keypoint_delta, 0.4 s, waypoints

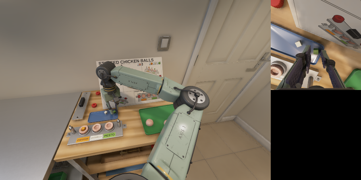R -128 435 393, -1 100 0, 84 0 55, 26. Base. Camera 476, 0 60 80, 100 0 0

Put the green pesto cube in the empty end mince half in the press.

R500511500500499501500499501 B500500500
